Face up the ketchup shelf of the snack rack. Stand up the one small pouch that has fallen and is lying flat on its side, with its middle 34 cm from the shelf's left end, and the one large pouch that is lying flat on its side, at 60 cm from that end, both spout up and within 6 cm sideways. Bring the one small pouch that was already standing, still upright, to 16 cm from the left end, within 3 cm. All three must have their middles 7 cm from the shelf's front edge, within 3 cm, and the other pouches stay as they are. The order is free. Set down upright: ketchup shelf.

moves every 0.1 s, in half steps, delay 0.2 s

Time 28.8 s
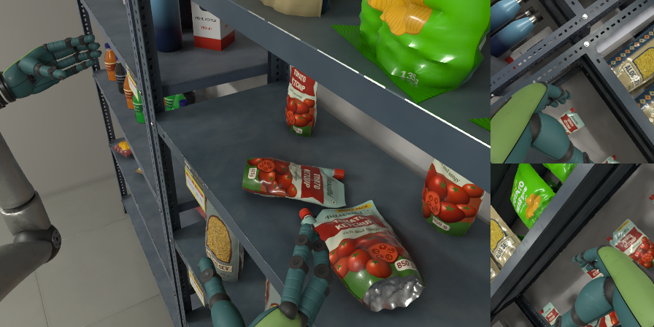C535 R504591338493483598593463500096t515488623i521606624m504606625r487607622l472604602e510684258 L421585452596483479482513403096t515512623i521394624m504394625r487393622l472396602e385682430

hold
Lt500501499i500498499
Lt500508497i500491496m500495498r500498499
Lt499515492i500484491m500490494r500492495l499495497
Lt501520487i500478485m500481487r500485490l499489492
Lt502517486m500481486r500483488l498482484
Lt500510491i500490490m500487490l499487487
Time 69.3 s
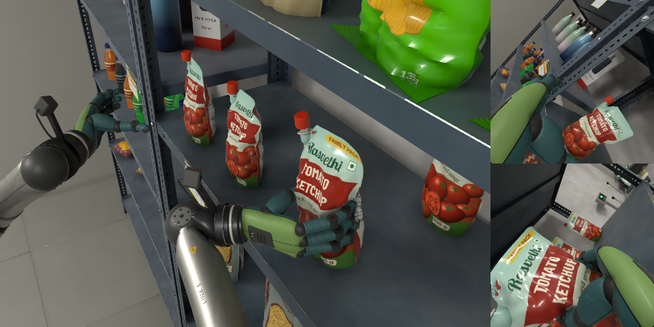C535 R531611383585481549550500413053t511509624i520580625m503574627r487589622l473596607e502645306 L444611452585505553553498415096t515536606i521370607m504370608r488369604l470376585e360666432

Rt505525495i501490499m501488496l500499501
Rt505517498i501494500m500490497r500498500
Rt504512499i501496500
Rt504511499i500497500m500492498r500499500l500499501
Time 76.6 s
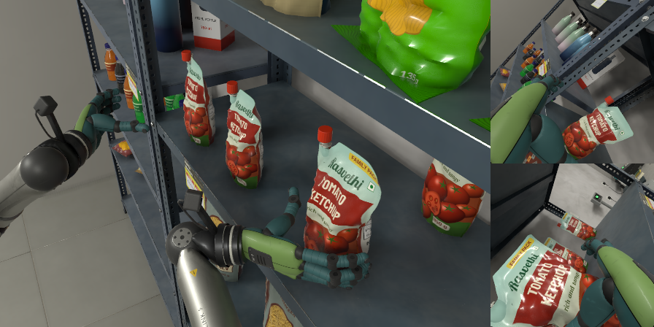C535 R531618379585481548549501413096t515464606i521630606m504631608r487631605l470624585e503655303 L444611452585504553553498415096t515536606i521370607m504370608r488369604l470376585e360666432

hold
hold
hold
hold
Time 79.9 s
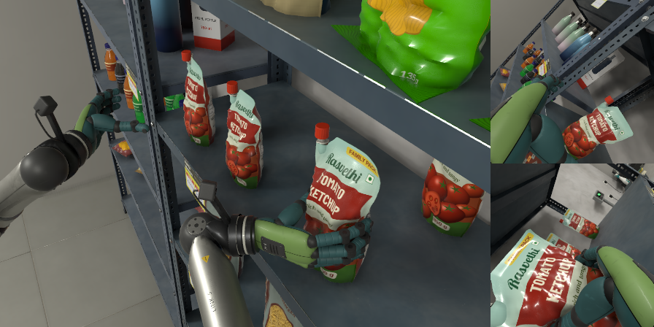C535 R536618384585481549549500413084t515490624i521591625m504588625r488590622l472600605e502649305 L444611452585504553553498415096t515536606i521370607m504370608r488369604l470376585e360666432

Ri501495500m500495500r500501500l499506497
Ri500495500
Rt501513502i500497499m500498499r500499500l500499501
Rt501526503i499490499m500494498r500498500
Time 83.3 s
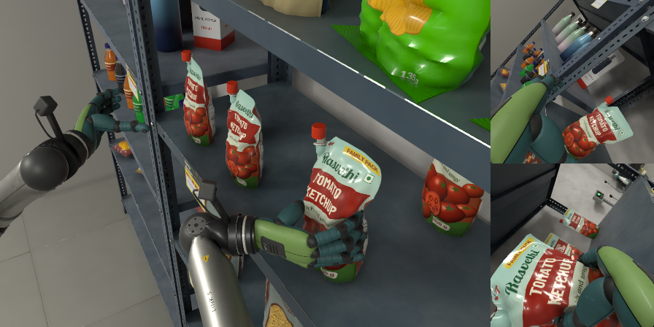C535 R536618384585481549550500413051t514505624i521572626m504570626r488585622l472605602e502649305 L444611452585504553553498415096t515536606i521370607m504370608r488369604l470376585e360666432

Rt501515500i500492499m500493499r500499500
Rt501514500i500492499
Rt501513500i500492499m501493499
Rt501512500i500493499
Rt501512500m500494498
Rt501512500m500493498r499500500
hold
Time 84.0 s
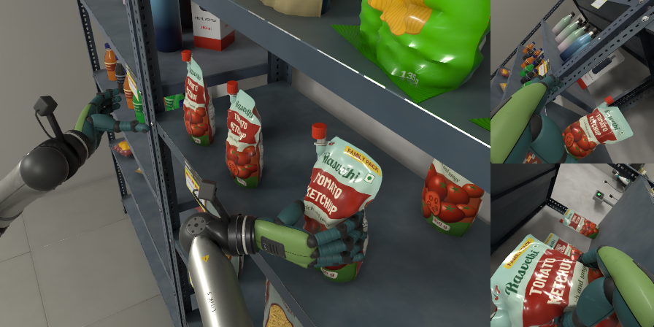C535 R536618384585481549550500413053t514504624i522573627m504570626r488585622l472605602e502649305 L444611452585504553553498415096t515536606i521370607m504370608r488369604l470376585e360666432

Rt501514500
Rt501515500i499491498
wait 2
Rt501516500
Rt501517500i500491498m500492498
R496492501r500499500e500488500
R492480497e504470499
R483478492t502517500
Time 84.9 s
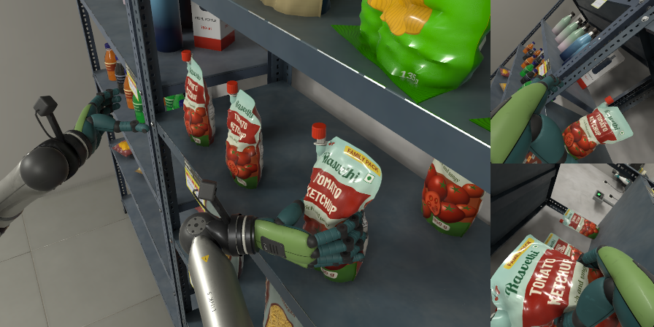C535 R536617384585481549550500413053t514504624i521572626m504570626r488586622l472605602e502649305 L444611452585504553553498415096t515536606i521370607m504370608r488369604l470376585e360666432

R474484489e498510502
R470492486e491542507
R472504488e487554508
R483506490e488544504
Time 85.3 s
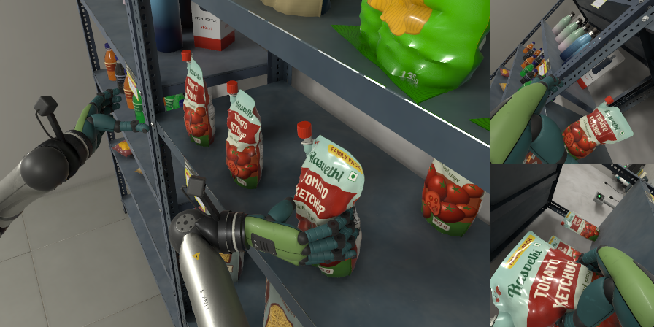C535 R532615382585481549550500413052t511504624i521572626m503570626r488585622l472604602e503647305 L444611452585504553553498415096t515536606i521370607m504370608r488369604l470376585e360666432

R491510495
R496510499
Rt503517500
R500502500
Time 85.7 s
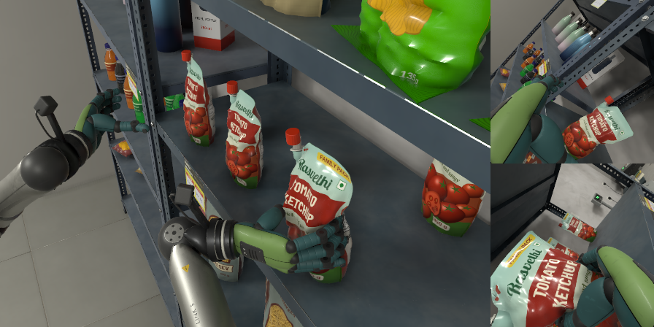C535 R528617381585481549550500413052t513504624i521572626m503570626r488585622l472604602e501656306 L444611452585504553553498415096t515536606i521370607m504370608r488369604l470376585e360666432

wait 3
R498504500t502515500i500494499m501495499r500501500l500501499
Rt502497501i500514499m500516500r500513498l499507495
Rt500474494i500543491m500545492r500533490l498514489
Rt501463484i500551483m500552485r500537487l498516487
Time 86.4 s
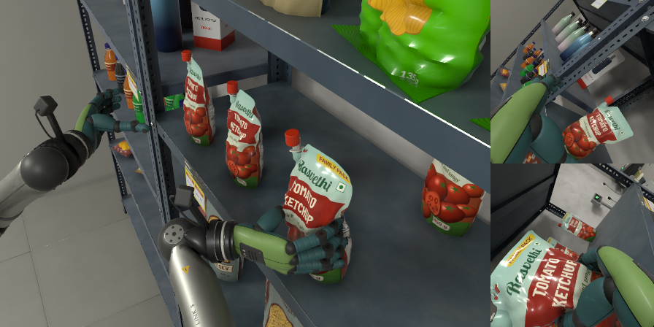C535 R528617380585481548549500413052t514504624i521572626m504570626r488585622l472604602e500657306 L444611452585504553553498415096t515536606i521370607m504370608r488369604l470376585e360666432

Rt500470484i499540482m501540484r500527488l498514486
Rt499483487i500520487m501517490
Rt500494493i500507495m500508494r500508494l499504495
Ri500501499
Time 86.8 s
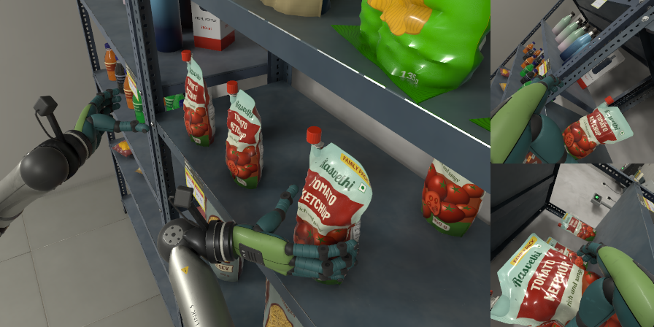C535 R528617381585481548549501413096t515470613i521624612m504622614r488623610l470621588e500657306 L444611452585504553553498415096t515536606i521370607m504370608r488369604l470376585e360666432

hold
hold
hold
R487498492498494502500e501514494
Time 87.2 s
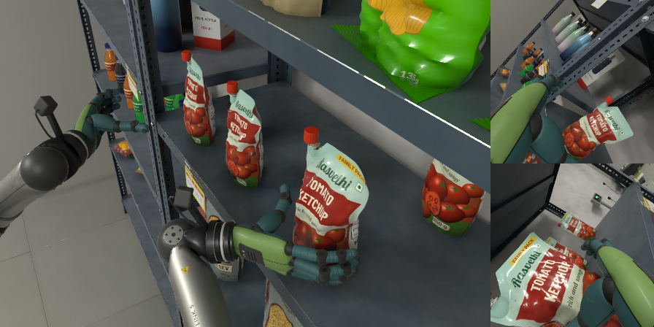C535 R528618381585481548549501413096t515464606i521630607m504630608r488631604l469625584e500657306 L444611452585504553553498415096t515536606i521370607m504370608r488369604l470376585e360666432

R471494482495488505500e504526487
R462492475495484507500e504530485
R456490472495480507500e502532484
R451490466493478509500e500534484
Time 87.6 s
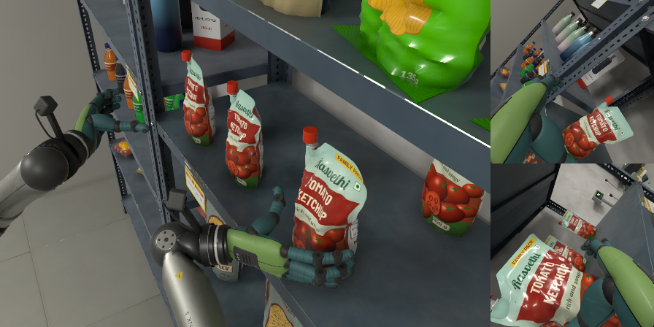C535 R525617379583484553553500415096t515464606i521630607m504630608r488631604l469625583e501660305 L444611452585504553553499415096t515536606i521370607m504370608r488369604l470376585e360666432

R448486461491474509500e496536488
R451484454491476509500e491540491
R460482447493480507500e485542496
R472482443497486505500e484538498
